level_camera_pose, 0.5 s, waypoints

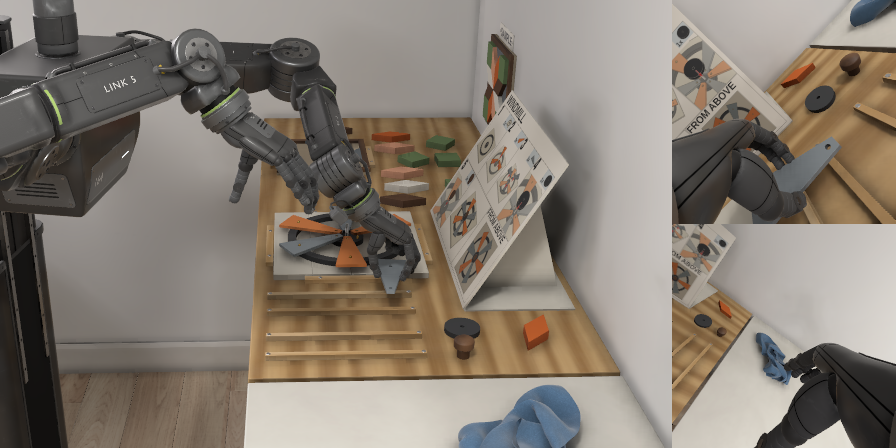R -76 467 1125, 0 100 0, 99 0 -15, 81, tips 13 -10 103, 18 89 104, 3 90 105, -11 90 102, -24 88 86. L 102 731 1441, 0 100 0, -100 0 4, 30, tips 12 -17 104, 20 -58 105, 6 -61 105, -8 -34 50, -18 -33 46. Base. Camera 787, 0 41 91, 100 -1 0
R481617531500600500599500485081t500500500i500500500m500500500r500500500l500500500 L526683610500600500400500504030t500500500i500500500m500500500r500500500l500500500 B500500500

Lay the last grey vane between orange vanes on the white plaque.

R481617532500600500599500485081 L525677624500600500421500561015t502487497i499507499m500506498r500499497l500499497
